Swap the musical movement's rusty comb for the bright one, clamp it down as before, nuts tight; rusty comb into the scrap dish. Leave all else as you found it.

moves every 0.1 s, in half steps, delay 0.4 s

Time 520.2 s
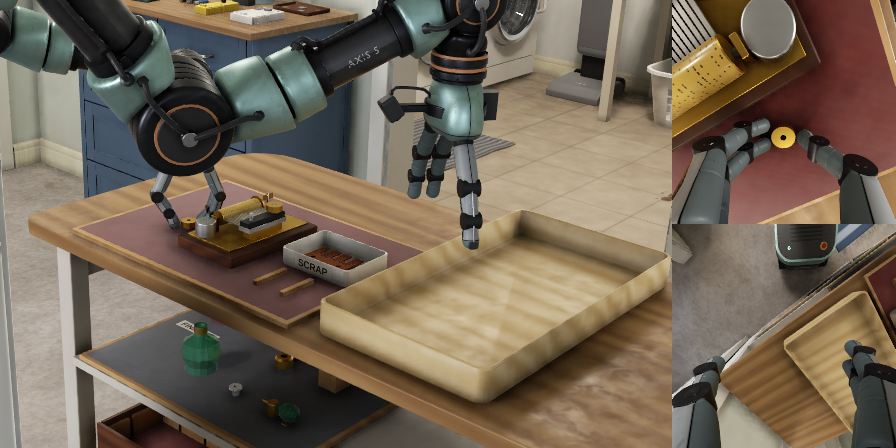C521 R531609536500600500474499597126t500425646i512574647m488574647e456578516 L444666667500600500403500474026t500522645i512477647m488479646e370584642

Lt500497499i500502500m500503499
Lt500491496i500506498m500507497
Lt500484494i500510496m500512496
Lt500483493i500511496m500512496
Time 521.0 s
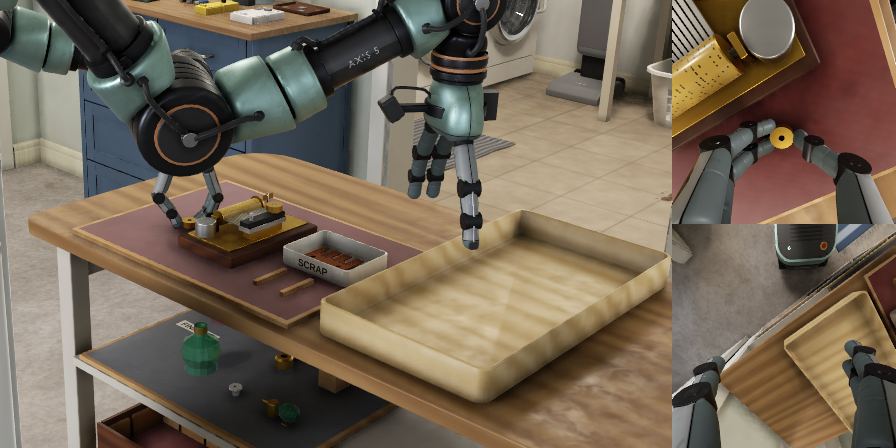C521 R531609536500600500474499597126t500425646i512574647m488574647e456578516 L444667667500600500403500474017t500517645i512483646m488483646e370584642

L496484503
L496464503
L498444500500494500500
L500432498500484500500
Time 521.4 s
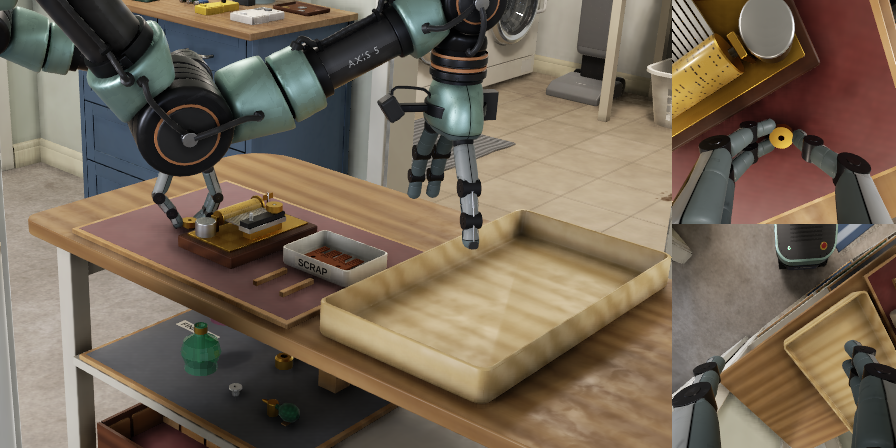C521 R531609536500600500474499597126t500425646i512574647m488574647e456578516 L444667667500600500403500474017t500516645i512483646m488483647e370584642

L511424492500454500500
L521430484500424500500
L528454476500404500500
L532484475500396498500
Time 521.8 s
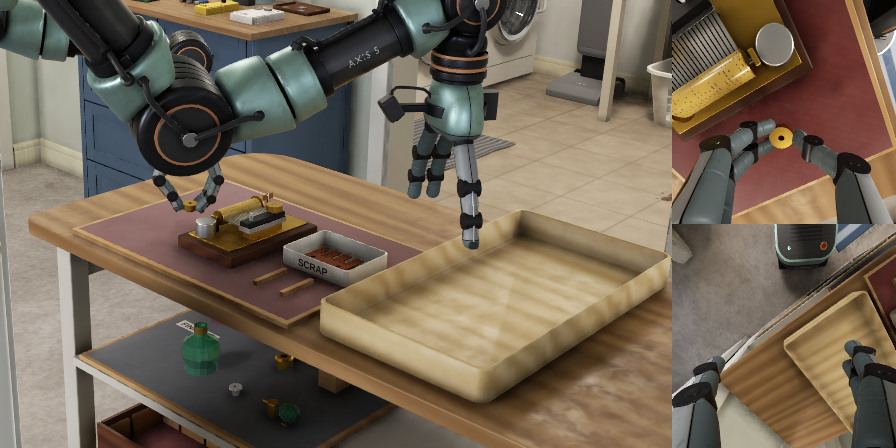C521 R531609536500600500474499597126t500425646i512574647m488574647e456578516 L445657667500600500404500471017t500516645i512483646m488483647e368581645

L531498473500392498500
L531502473500388500500
L530502474500392500500
L531502472500392500500
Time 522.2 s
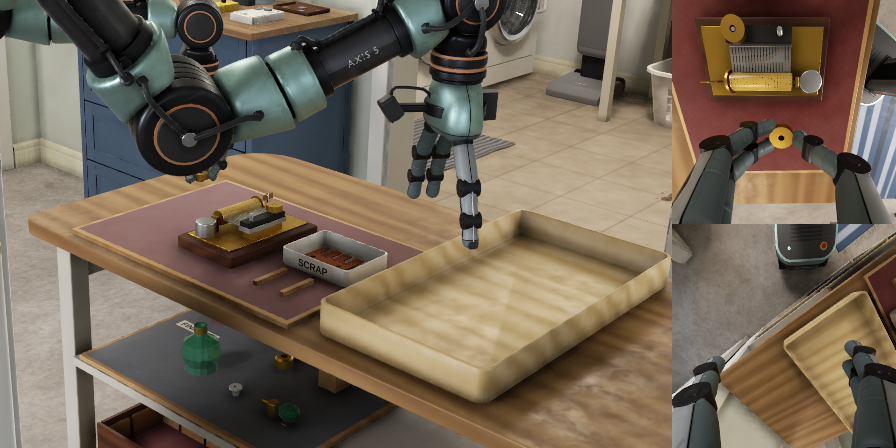C521 R531609536500600500474499597126t500425646i512574647m488574647e456578516 L451644661500600500444500417017t500516645i512483646m488483647e370581646

L531502473500390500500
L531502473502390498500
L531502473502390498500
L531502473500392500500
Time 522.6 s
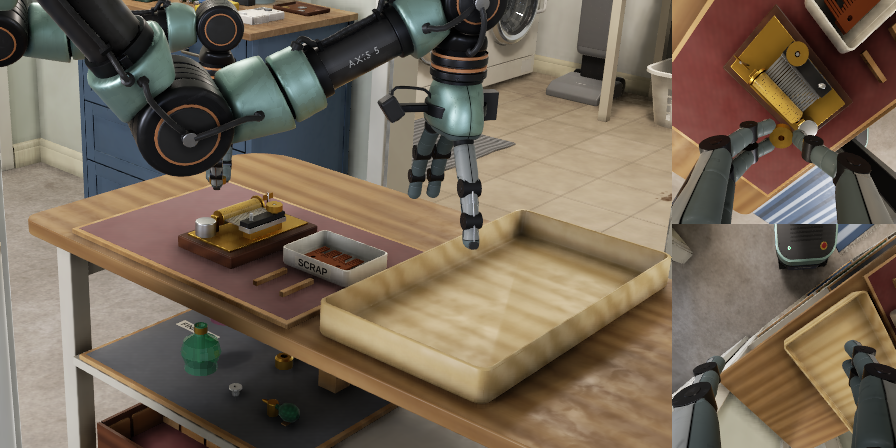C521 R531609536500600500474499597126t500425646i512574647m488574647e456578516 L458644656500600500513500401017t500516645i512483646m488483647e376585640

L530502476500396500500
L526506479500408500500
L516520487500438500500
L505532495500468498500
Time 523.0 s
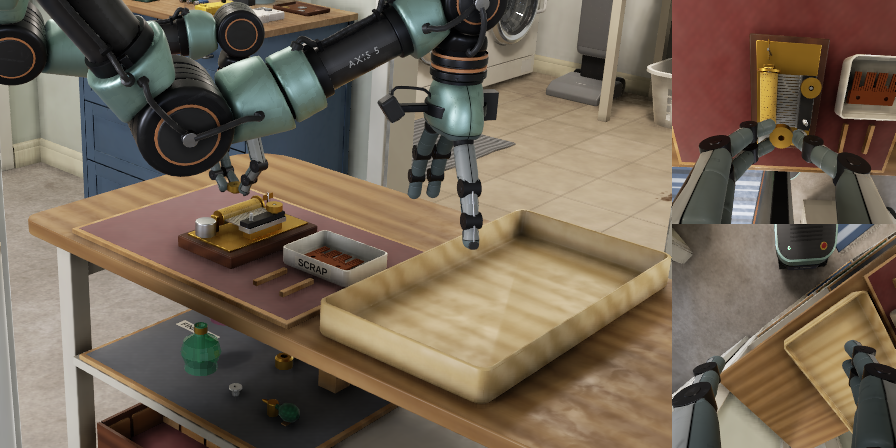C521 R531609536500600500474499597126t500425646i512574647m488574647e456578516 L466644649500600500582500442017t500516645i512483646m488483647e384589632

L498526500500486498500
L494512503
hold
L496502503
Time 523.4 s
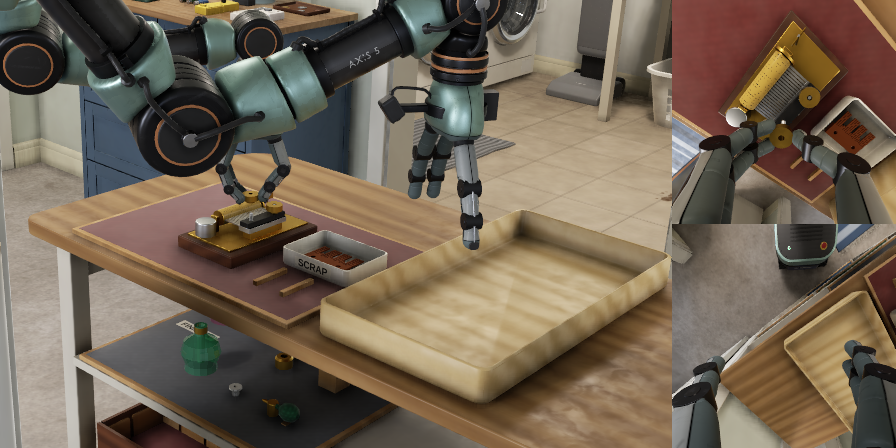C521 R531609536500600500474499597126t500425646i512574647m488574647e456578516 L472648645500600500600500497017t500516645i512483646m488483647e391591625

hold
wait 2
L497502505
L497504505
L496506503
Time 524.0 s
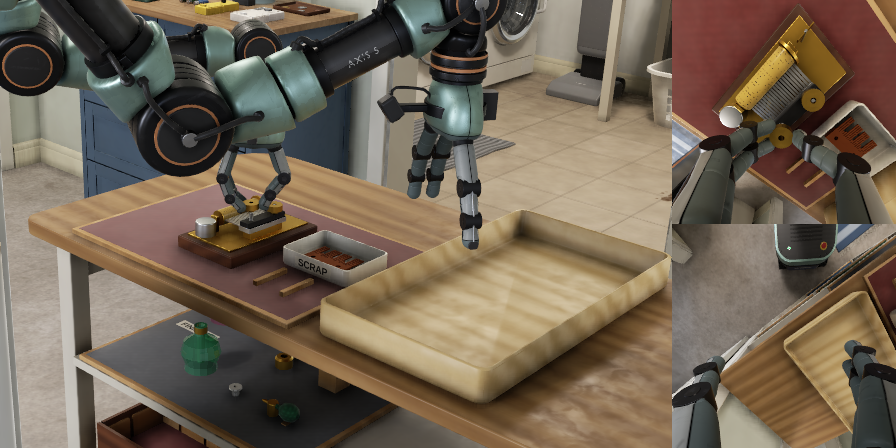C521 R531609536500600500474499597126t500425646i512574647m488574647e456578516 L471649645500600500600500499017t500516645i512483646m488483647e391591625

L496508503
L496508503
L496508503
L496508503
hold
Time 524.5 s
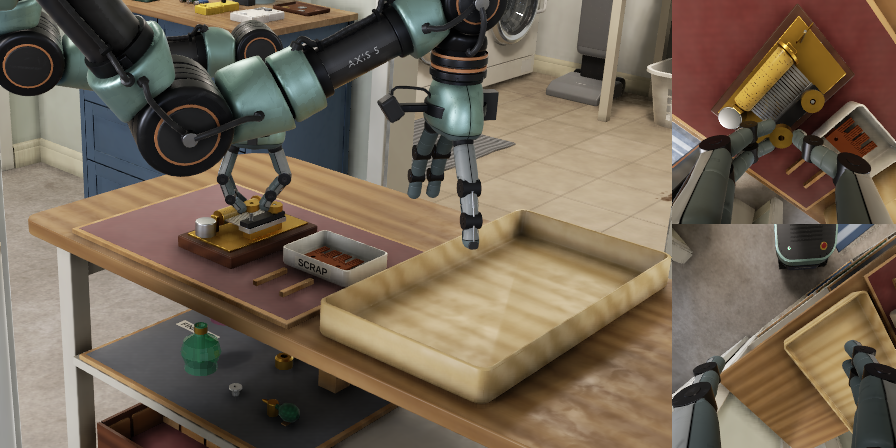C521 R531609536500600500474499597126t500425646i512574647m488574647e456578516 L472650645500600500600500499017t500516645i512483646m488483647e392591625

L496502503t500486494i500512495m500513495
hold
hold
L496506503t500487495i500511496m500512495
